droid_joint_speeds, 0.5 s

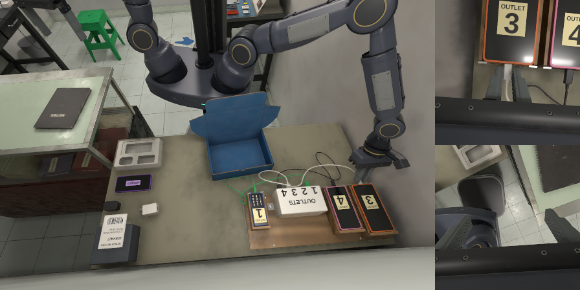R joints 62 -26 42 100 -1 92 -22, 281 -297 442, 0 0 -100, 0 -100 0, 110. L joints 75 41 15 80 4 26 -56, 345 686 61, 39 13 -91, 32 -95 0, 13. Torso joints 572. Base. Camera 700 273 742, -47 -15 -87, -25 97 -4

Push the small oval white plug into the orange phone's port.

[0.00, 0.00, 0.00, 0.00, 0.00, 0.00, 0.00, 0.00, -0.01, -0.04, 0.00, 0.01, 0.00, 0.03, 0.01, 0.80, 0.000, -0.001, 0.000, 0.002]
